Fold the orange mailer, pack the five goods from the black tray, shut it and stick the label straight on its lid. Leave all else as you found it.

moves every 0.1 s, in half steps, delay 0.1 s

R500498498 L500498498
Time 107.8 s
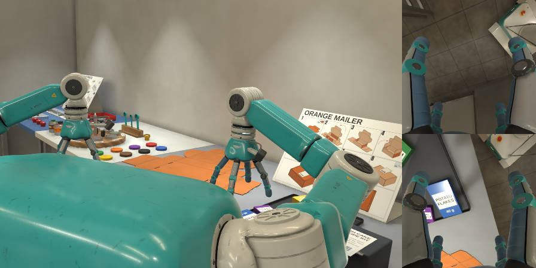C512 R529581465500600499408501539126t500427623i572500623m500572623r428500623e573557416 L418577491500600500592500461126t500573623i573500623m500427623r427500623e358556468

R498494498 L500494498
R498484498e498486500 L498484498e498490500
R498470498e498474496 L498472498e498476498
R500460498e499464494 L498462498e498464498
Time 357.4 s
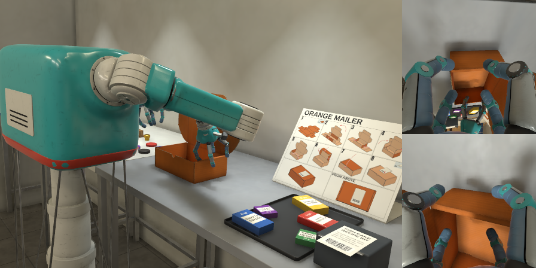C512 R514591570524594522403523507094t500445623i553500624m500553624r447500624e531543492 L451571620534593486502514599056t500535623i535500623m500465623r465500623e368553631

R502432436494502505500
R507444414493500507500
R515456395493500507500
R518462385491500509500e525464396
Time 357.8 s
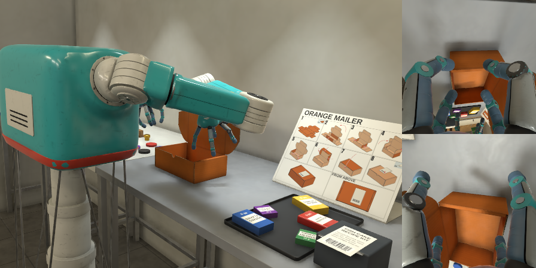C512 R515576557521596518402520508126t500427623i573500623m500573623r427500623e537536483 L451571621534593486502514599056t500535623i535500623m500465623r465500623e368553631

R520464383491500509500
R520466385491500509500
R518466383491500509500
R518464383491500507500
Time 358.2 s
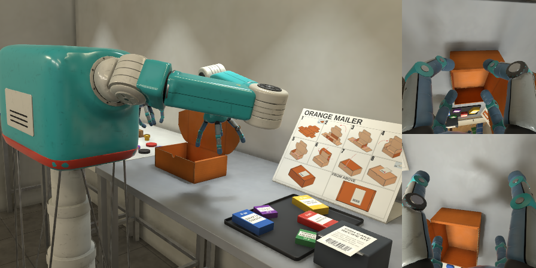C512 R519569532515598513401514507126t500427623i573500623m500573623r427500623e540528459 L451571620534593486502514599056t500535623i535500623m500465623r465500623e368553631

R518464383491500507500
R520464385491500509500
R517466393491500509500
R510478433
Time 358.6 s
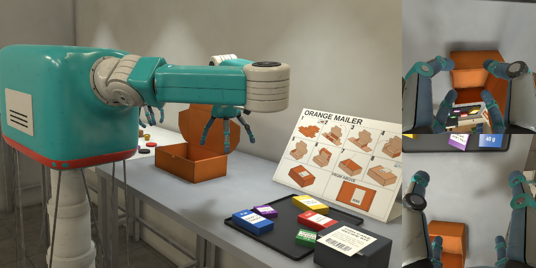C512 R523562507509599507401508506126t500427623i573500623m500573623r427500623e534513432 L451571620534593486502514599056t500535623i535500623m500465623r465500623e368553631

hold
hold
hold
hold
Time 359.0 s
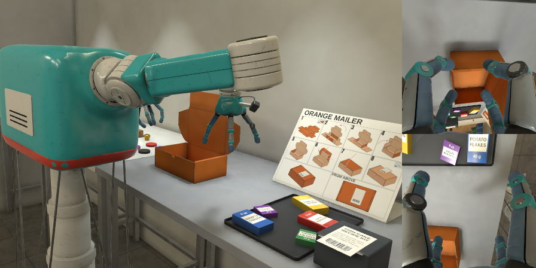C512 R525559498507600505400506506126t500427623i573500623m500573623r427500623e528504423 L451571620534593486502514599056t500535623i535500623m500465623r465500623e368553631

hold
R498498500500498500500
R496498502502496504500
R488500505503494508500
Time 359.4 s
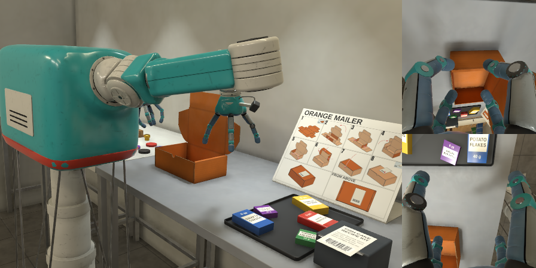C512 R525559498507600505400506506126t500427623i573500623m500573623r427500623e528504423 L451571620534593486502514599056t500535623i535500623m500465623r465500623e368553631

R477500510507490513500
R467502515511484517500
R460500521514482523500e498498496
R452498526520478528500e496494496
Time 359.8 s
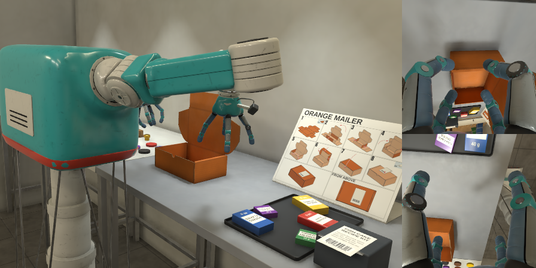C512 R520560501497599510400497498126t500427623i573500623m500573623r427500623e528505423 L451571620534593486502514599056t500535623i535500623m500465623r465500623e368553631

R447492532525476530500
R443484535531478535500
R444474543539480536500
R448466550545482534500e495500492
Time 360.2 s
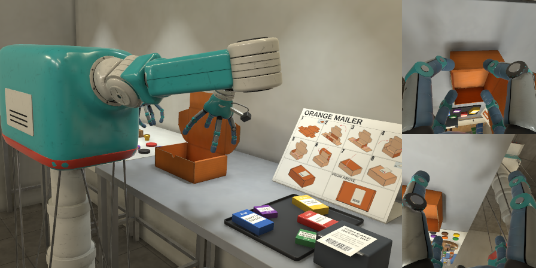C512 R508558508472593525405477479126t500427623i573500623m500573623r427500623e527505422 L451571620534593486502514599056t500535623i535500623m500465623r465500623e368553631

R455456554549486532500e496498496
R469446558556494529500e493500489
R487438561560504525500e493504491
R507434563560514521500e495504494
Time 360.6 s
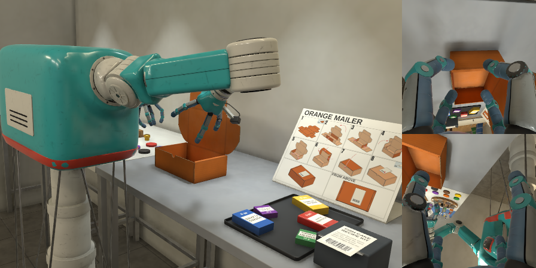C512 R499549520449569552415467460126t500427623i573500623m500573623r427500623e526505421 L451571620534593486502514599056t500535623i535500623m500465623r465500623e368553631

R531434563559524515500e495498492
R557442557554536507500e495502494
R582454549546548500500e495504494
R601472535535556493500e493502489
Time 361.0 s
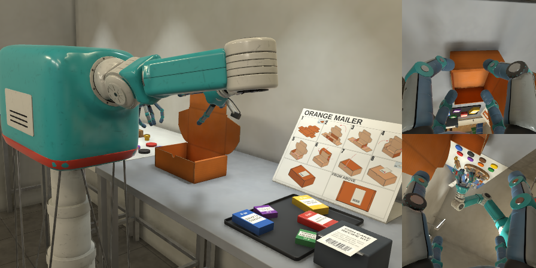C512 R505535535455535583411475462126t500427623i573500623m500573623r427500623e525505419 L451571620534593486502514599056t500535623i535500623m500465623r465500623e368553631

R619494518519562488500e493502489
R628514501505566484500e495504492
R630536481489566483500e495500492
R620558460473560482500e495500494
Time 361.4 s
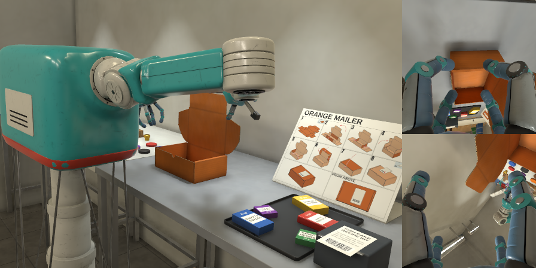C512 R531533540498522598401487501126t500427623i573500623m500573623r427500623e524505417 L451571620534593486502514599056t500535623i535500623m500465623r465500623e368553631

R603576443459554484500e496502496
R585586427451546488500e496504496
R563590417444534493500e496504496
R540590411440524499500e496500496
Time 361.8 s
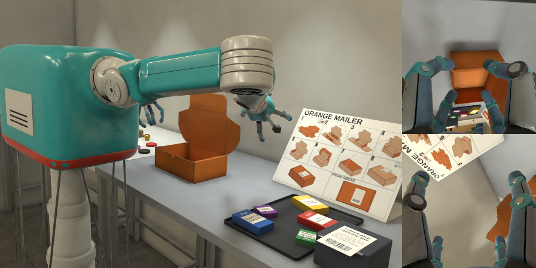C512 R555549528539544581409505541126t500427623i573500623m500573623r427500623e523505416 L451571620534593486502514599056t500535623i535500623m500465623r465500623e368553631

R518586409437514507500e496500496
R500578410439506513500e496502496
R485566414442498515500e497502494
R473558419446490519500e498504496
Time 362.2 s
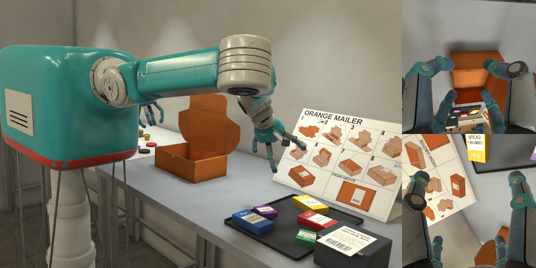C512 R560569507544576548413521545126t500427623i573500623m500573623r427500623e522505414 L451571620534593486502514599056t500535623i535500623m500465623r465500623e368553631

R464548427452486524500e498502496
R459538436460484525500e498500498
R457530442466484525500e498502498
R458520450470484525500
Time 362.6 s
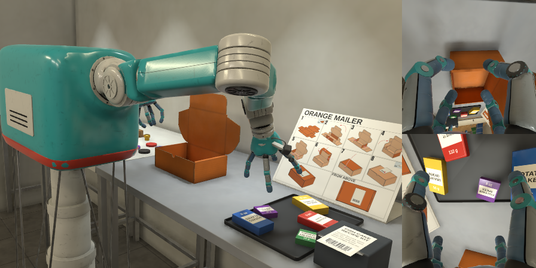C512 R553581491527594521406520529126t500427623i573500623m500573623r427500623e521505414 L451571620534593486502514599056t500535623i535500623m500465623r465500623e368553631

R459514458476484524500
R465510465482486523500
R470506471486488519500
R478502480489490513500
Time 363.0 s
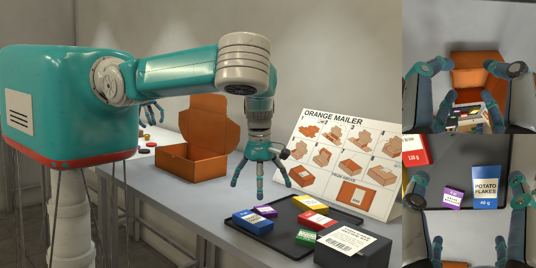C512 R544585481508600505401507515126t500427623i573500623m500573623r427500623e521505414 L451571620534593486502514599056t500535623i535500623m500465623r465500623e368553631

R485500487493494507500
R491498493497498506500
hold
R500498500500500500500
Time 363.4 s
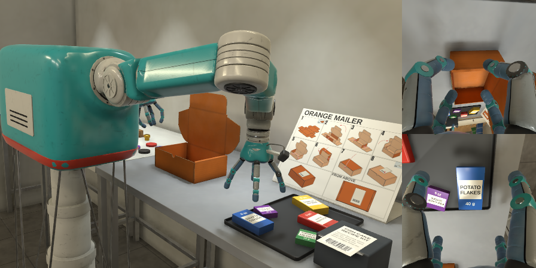C512 R540586478500600500400500510126t500427623i573500623m500573623r427500623e521504414 L451571620534593486502514599056t500535623i535500623m500465623r465500623e368553631

R500498500
hold
R500504496t500507500i493500500m500493500r507500500
R501524492t500512500i488500500m500488500r512500500
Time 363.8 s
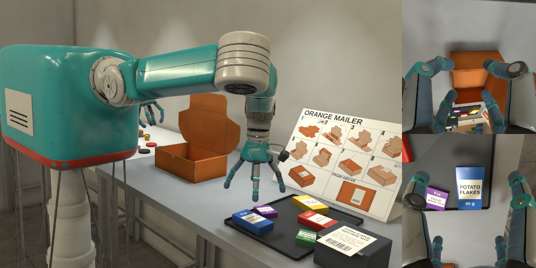C512 R540586478500600500400500510126t500427623i573500623m500573623r427500623e521504414 L451571620534593486502514599056t500535623i535500623m500465623r465500623e368553631

R503540490t500512500r511500500
R503544494t500509499i490500499m500490499r510500499e503550492
R500542498t500506499i490500499m500490499r511500499
R498538500t500505500i489500500m500489500r511500500
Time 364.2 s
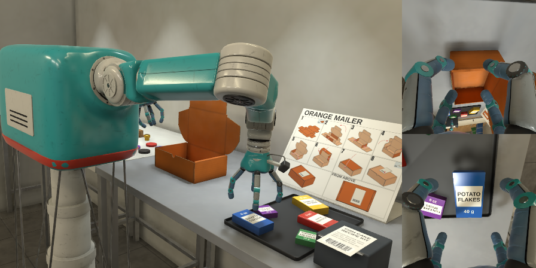C512 R541593477500600500400500510106t500440623i560500624m500560624r440500623e521511413 L451571620534593486502514599056t500535623i535500623m500465623r465500623e368553631

R500534500t500505500i488500500m500488500r512500500
R500528500t500506500i489500500m500489500r506500500
R500522498t500507500i495500500m500495500r505500500
R498518498t500508500i496500500m500496500r505500500
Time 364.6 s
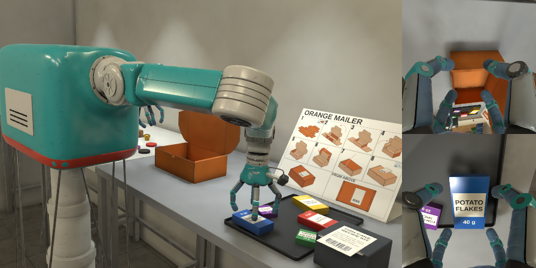C512 R541601477500600500400500510086t500447623i547500623m500547623r453500623e522519413 L451571620534593486502514599056t500535623i535500623m500465623r465500623e368552631

R498516500t500499501i497500500m500497500r504500500
R500516500t500509500i479500496m500479496r520500497
R500516500t500503500i499500500m500499500r501500500
R500522498
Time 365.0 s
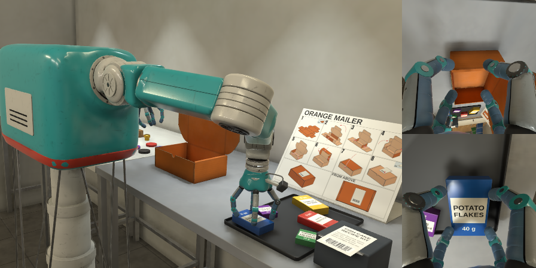C512 R541605477500600500400500510076t500452624i542500623m500542623r460500623e522523413 L451571620534593486502514599056t500535623i535500623m500465623r465500623e368552631

R500526498t500501500i508500502m500508502
R500530496i509500502m500510502r490500502
R500530496i510500502m500511502r489500502
Ri511500503m500513503r487500502
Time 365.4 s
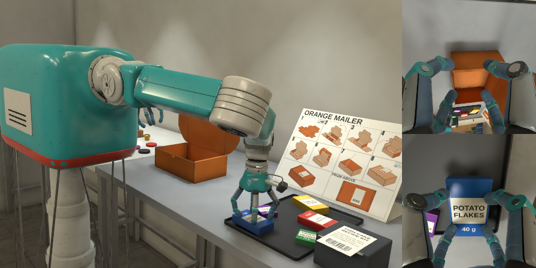C512 R541605477500600500400500510065t500457623i536500621m500536621r465500621e522524413 L451571620534593486502514599056t500535623i535500623m500465623r465500623e368552631

Ri513500503m500514503r486500502
Ri514500503m500515503r484500502
Ri515500503m500516503r484500502
Ri516500503m500517503r484500502
R496528496i517500503m500518503r484500502
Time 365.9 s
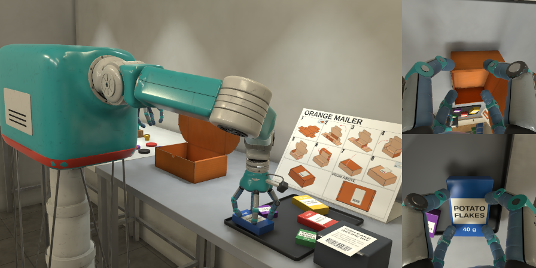C512 R541605477500600500400500509066t500457623i537500622m500537622r461500622e522524413 L451571620534593486502514599056t500535623i535500623m500465623r465500623e368552631

R496518496i517500503m500519502
R497502494i517500502m500519502r502500500
R495482492i517500502m500518501r509500500
R497460494m500508500r510500499
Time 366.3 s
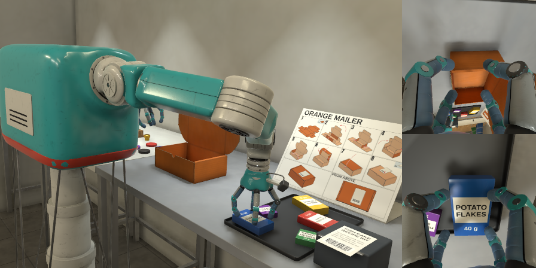C512 R541604477499600499400499510078t500457623i544500624m500548624r447500624e522523413 L451571621534593486502514599056t500535623i535500623m500465623r465500623e368553631

R498440500i496500499m500492499
R498444502i489500499m500487499
R500468500i488500499m500488499
Ri493500499r501500500
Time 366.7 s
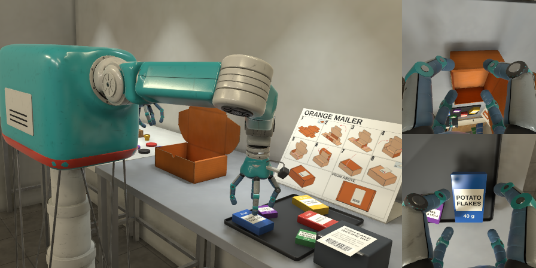C512 R541595477500600500400500510078t500457623i550500624m500549624r456500623e522513413 L451571620534593486502514599056t500535623i535500623m500465623r465500623e368552631

hold
hold
R498500500t500493500i507500500m500507500r493500500
R498502498t500486500i514500500m500513500r486500500
R500506498
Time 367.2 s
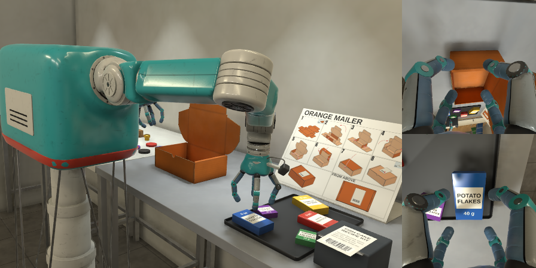C512 R541594477500600500400500510074t500456623i544500623m500544623r456500623e522512413 L451571620534593486502514599056t500535623i535500623m500465623r465500623e368552631

R500512500m500508500
R498518500
R498524500i501500500r499500500
R500528498
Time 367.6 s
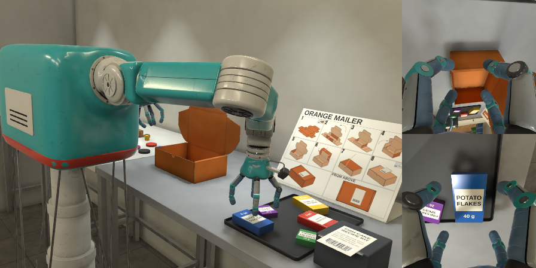C512 R541597477500600500400500510099t500444623i557500623m500556623r444500623e522515413 L451571620534593486502514599056t500535623i535500623m500465623r465500623e368552631

R500532498
R500532500
R500530500
R500524500
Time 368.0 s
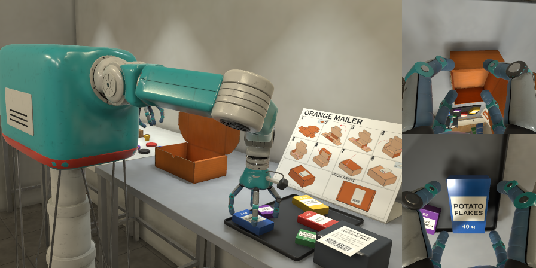C512 R541604477500600500400500510099t500444623i557500623m500556623r443500623e522522413 L451571620534593486502514599056t500535623i535500623m500465623r465500623e368552631

R498516498
R498506500
hold
hold
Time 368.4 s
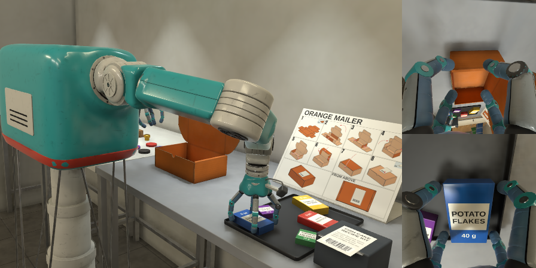C512 R541608477500600500400500510099t500444623i557500623m500556623r443500623e522525413 L451571620534593486502514599056t500535623i535500623m500465623r465500623e368552631

hold
R500500498t500509500i492500500m500492500r509500500
R500502498t500513500i488500500m500489500r512500500
Ri489500500m500489500r512500500
R498502500i495500500m500496500r505500500
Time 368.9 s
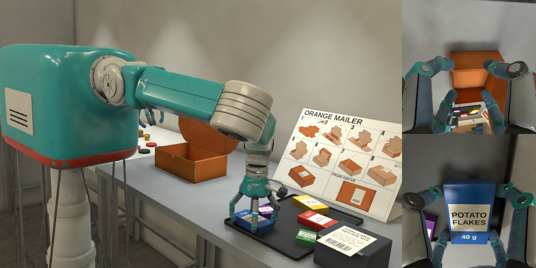C512 R541609477500600500400500510084t500452623i550500623m500549623r451500623e522526413 L451571620534593486502514599056t500535623i535500623m500465623r465500623e368552631

Rt500500499i490500499m500490499r510500499
Rt500516498i468500493m500468493r531500493
Rt500530492i451500481m500452481r548500481
Rt500535490i450500478m500450478r551500477
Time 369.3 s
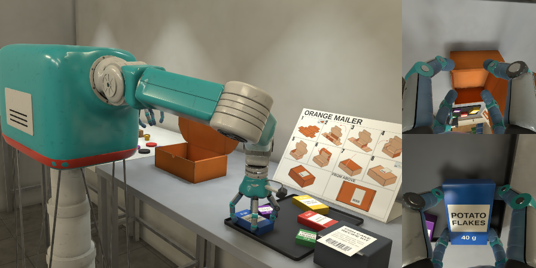C512 R541609477500600500400500510079t500453623i545500623m500546623r454500623e522526413 L451571620534593486502514599056t500535623i535500623m500465623r465500623e368552631

Ri452500479
R500496498t500530492i455500482m500454481r547500480
R500486498t500526494i459500485m500458485r543500484
R500474500t500524495i462499487m500461487r540499486
R498460500t500522496i464499489m500464489r538499488
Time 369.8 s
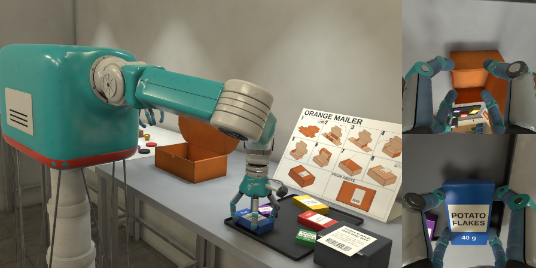C512 R541607477500600500400500510076t500455623i544500623m500544623r455500623e522525413 L451571620534593486502514599056t500535623i535500623m500465623r465500623e368552631

R498448500t500521496i466499490m500465490r536499489
R498440500i467499490m500466490r536499489
R498442500t500521496i467499490r535499489
R500464498i467499490r536499489
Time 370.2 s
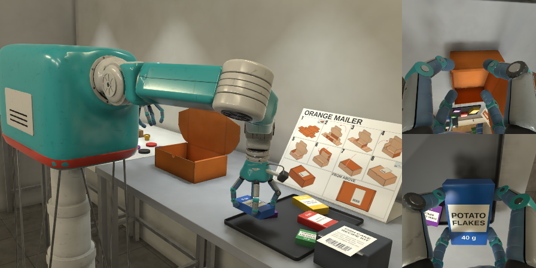C512 R541597477500600500400500510076t500455623i544500623m500544623r455500623e522516413 L451571620534593486502514599056t500535623i535500623m500465623r465500623e368552631

R500486498i466499490m499465490r536499489
Ri466499490m499465490r536499489
Ri466498490m499465490r536498489
R495496506500502500500t500526494i460498486m499459486r542498485
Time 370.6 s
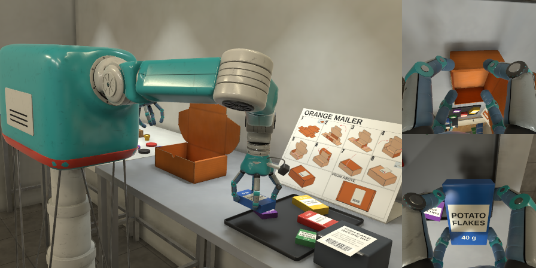C512 R541594477500600500400500510076t500455623i544500623m500544623r455500623e522512413 L451571620534593486502514599056t500535623i535500623m500465623r465500623e368552631

R479488530500514500500t500531491i454498481m499453480r548498479
R461480559500528500500t500532490i453498479m499452479r549498478
R454476572500534500500i453498479m499452478r549498477
R451476574500536500500t500532490i453498479m499452478r549498477
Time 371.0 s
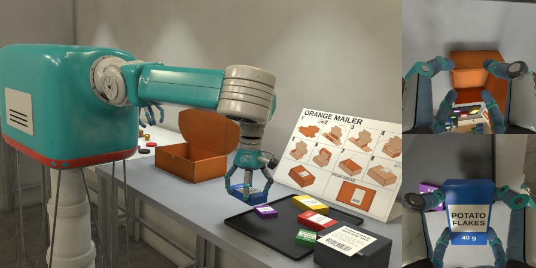C512 R535591485500600500403500523075t500455623i544500623m500544623r456500623e524518415 L451571620534593486502514599056t500535623i535500623m500465623r465500623e368552631

R451476574500536500500i453498479m499452478r549498477
R451476574500536500500i453498479m499452478r549498477
R451476574500536500500i453498479m499452478r549498477
R451476574500538500500i453498479m499452478r549498477
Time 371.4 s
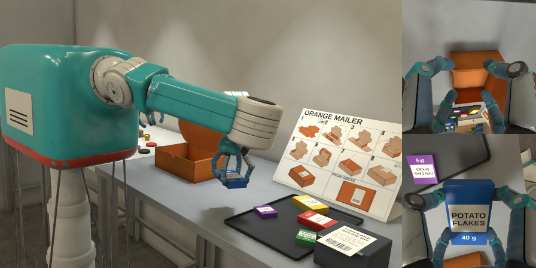C512 R525587502500600500412500548075t500456623i544500623m500544623r456500623e530533427 L451571620534593486502514599056t500535623i535500623m500465623r465500623e368552631

R451476574502536500500i453498479m499452478r549498477e524536592
R451476574502536500500i453498479m499452478r549498477e526508595
R453480576500536502500i453498479m499452478r549498477e526490599
R457484581500534502500i453497479m499452478r549498477e519484602
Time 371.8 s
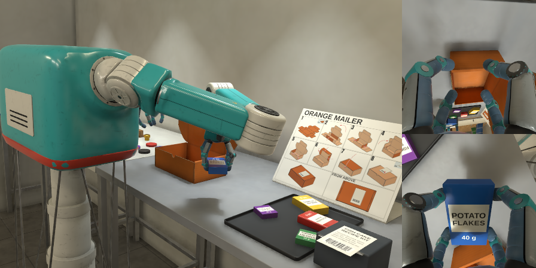C512 R515582518501600500428501570075t500456623i544500623m500544623r456500623e536540447 L451571620534593486502514599056t500535623i535500623m500465623r465500623e368553631

R459488583502532502500i453497479m499452478r548497477e511482601
R461490585502532500500i453497479m499452478r548497477e503488601
R462496589500530500500i453497479m499452479r548497478e491504606
R466500595500528500500i453497479m499452479r548497478e481514603
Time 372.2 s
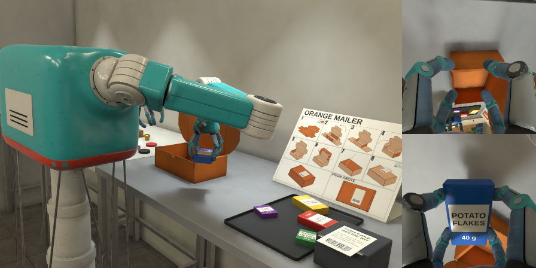C512 R506580536500600500447500585075t500456623i544500623m500544623r456500623e539537469 L451571620534593486502514599056t500535623i535500623m500465623r465500623e368553631

R467504598502528500500i453497479m498452479r548497478e477500600
R468506596502528500500i453497479m498452479r548497478e476486594
R468504596502528500500i453497479m498452478r548497477
R469504598502526500500i453497479m498452478r548497477
